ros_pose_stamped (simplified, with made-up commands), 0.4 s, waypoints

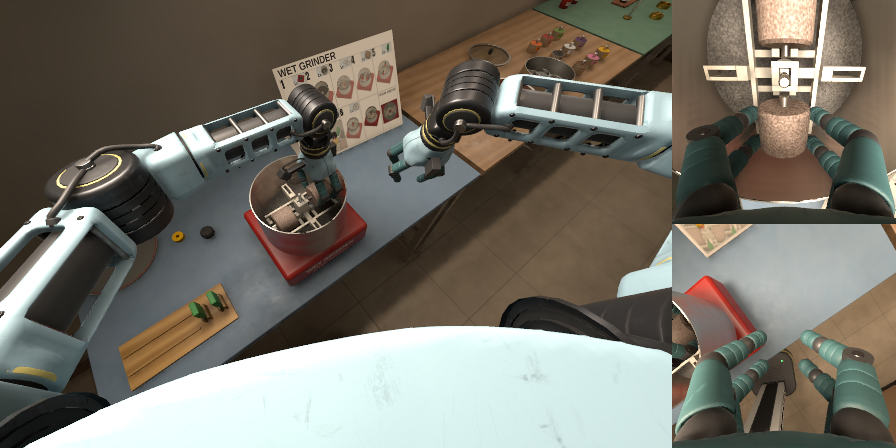R 449 -237 255, 30 0 -95, -16 -99 -5, 34, tips 18 -25 131, 19 25 131, -19 25 131, -19 -25 131. L 500 -44 168, 0 0 -100, 90 44 0, 49, tips 19 33 130, 19 -33 131, -19 -33 131, -19 32 131. Base. Camera 120 -14 676, 47 -9 -88, -19 -98 0
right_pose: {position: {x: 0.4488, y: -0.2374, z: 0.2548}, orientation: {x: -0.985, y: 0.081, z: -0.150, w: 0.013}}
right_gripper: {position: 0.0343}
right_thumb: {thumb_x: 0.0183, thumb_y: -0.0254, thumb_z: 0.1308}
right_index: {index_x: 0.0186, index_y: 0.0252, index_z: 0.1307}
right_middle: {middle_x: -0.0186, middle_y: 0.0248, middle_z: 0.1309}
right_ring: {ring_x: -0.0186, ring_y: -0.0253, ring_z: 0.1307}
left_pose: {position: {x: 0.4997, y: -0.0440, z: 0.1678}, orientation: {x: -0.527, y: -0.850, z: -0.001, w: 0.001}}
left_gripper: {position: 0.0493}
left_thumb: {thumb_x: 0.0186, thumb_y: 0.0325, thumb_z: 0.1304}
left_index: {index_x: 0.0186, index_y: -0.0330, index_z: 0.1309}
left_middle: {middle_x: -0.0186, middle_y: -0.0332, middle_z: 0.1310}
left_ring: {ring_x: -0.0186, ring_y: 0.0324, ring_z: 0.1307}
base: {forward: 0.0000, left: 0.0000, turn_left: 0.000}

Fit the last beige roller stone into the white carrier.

right_pose: {position: {x: 0.4484, y: -0.2374, z: 0.2549}, orientation: {x: -0.985, y: 0.081, z: -0.151, w: 0.012}}
right_gripper: {position: 0.0345}
right_thumb: {thumb_x: 0.0183, thumb_y: -0.0255, thumb_z: 0.1308}
right_index: {index_x: 0.0186, index_y: 0.0249, index_z: 0.1306}
right_middle: {middle_x: -0.0186, middle_y: 0.0249, middle_z: 0.1309}
right_ring: {ring_x: -0.0186, ring_y: -0.0251, ring_z: 0.1304}
left_pose: {position: {x: 0.4993, y: -0.0431, z: 0.1613}, orientation: {x: -0.527, y: -0.850, z: -0.001, w: 0.000}}
left_gripper: {position: 0.0345}
left_thumb: {thumb_x: 0.0186, thumb_y: 0.0163, thumb_z: 0.1273}
left_index: {index_x: 0.0186, index_y: -0.0063, index_z: 0.1233}
left_middle: {middle_x: -0.0186, middle_y: -0.0065, middle_z: 0.1234}
left_ring: {ring_x: -0.0186, ring_y: 0.0063, ring_z: 0.1232}
base: {forward: 0.0000, left: -0.0001, turn_left: 0.000}
